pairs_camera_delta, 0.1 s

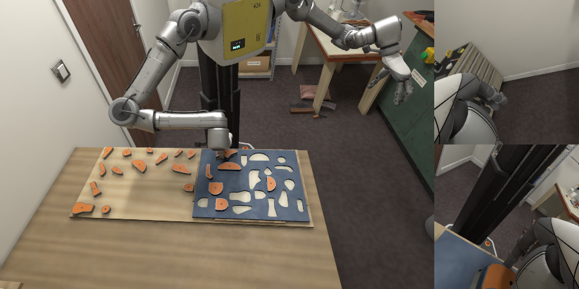R 27 33 1031, 9 65 75, 19 -75 63, 19, tips 14 26 134, 17 74 135, 7 48 68, -12 46 60. L 652 -199 887, 5 65 76, -51 -63 58, 104, tips 9 10 133, 25 -112 135, 6 -113 135, -11 -113 131. Base. Camera 1737, -6 -65 -75

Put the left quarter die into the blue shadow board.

R: position x=-1 y=+3 z=+4 rotation rx=-0.1 ry=+2.2 rz=-2.9 grip=-15 thumb thumb_x=-2 thumb_y=+12 thumb_z=-2 index index_x=+1 index_y=-12 index_z=-3 middle middle_x=+0 middle_y=+0 middle_z=+0 ring ring_x=+0 ring_y=+0 ring_z=+0 | L: position x=+0 y=+0 z=+0 rotation rx=-0.1 ry=+0.0 rz=+0.0
